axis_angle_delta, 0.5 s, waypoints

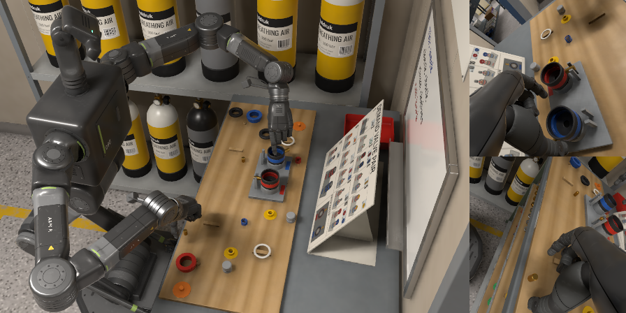R 327 -149 884, 0 0 -100, 21 98 -1, 47, tips 15 4 124, 15 89 125, 6 44 74, -10 41 66, -22 39 59. L 540 178 947, 0 0 -100, -20 98 0, 50, tips 15 -3 125, 15 -91 126, 7 -44 74, -10 -40 66, -21 -39 59. Base. Camera 735 -979 2049, -19 68 -70, 97 23 -5

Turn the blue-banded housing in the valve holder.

right position: 0.0 0.0 0.0; rotation: 0.96 0.28 0.03 0.1; gripper: 4.7; thumb: 0.0 0.0 0.0; index: 0.0 0.0 0.0; middle: 0.0 0.0 0.0; ring: 0.0 0.0 -0.1; little: 0.0 0.0 -0.1
left position: 0.6 0.0 -0.8; rotation: 0.01 -0.02 -1.00 6.6; gripper: 5.0; thumb: 0.0 0.0 0.0; index: 0.0 0.0 0.0; middle: 0.0 0.0 0.0; ring: 0.0 0.0 0.0; little: 0.0 0.0 0.0
base: 0.0 0.0 0.0
